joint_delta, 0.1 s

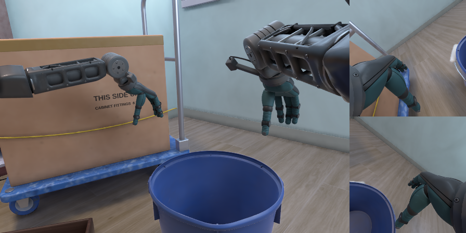R joints 25 28 -48 99 10 -70 50, 547 -126 448, 0 0 -100, 100 0 0, 96, tips 15 -12 123, 21 106 124, 4 106 125, -13 107 122. L joints -7 26 -7 108 15 -60 16, 482 301 413, 0 0 -100, -100 0 0, 96, tips 15 12 123, 21 -106 124, 4 -106 125, -13 -107 122. Torso joints 22. Camera -40 -349 645, 68 68 -27, 69 -72 -5

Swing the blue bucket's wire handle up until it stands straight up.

Lt504498501i500498500
